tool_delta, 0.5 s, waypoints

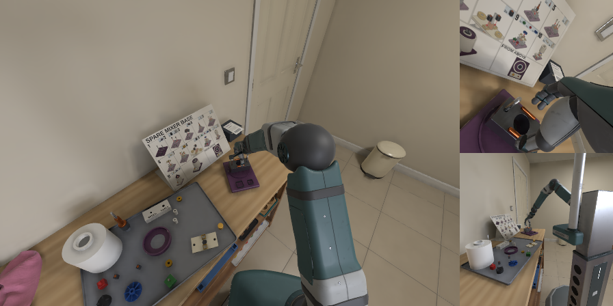R 50 670 619, 3 100 2, -25 -1 97, 62, tips 15 8 125, 24 85 126, 7 85 126. Base. Camera 780, 0 71 70, 100 0 0

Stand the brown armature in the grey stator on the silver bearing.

R526492464500500496473t500513500i500485500m500485500 B500500500
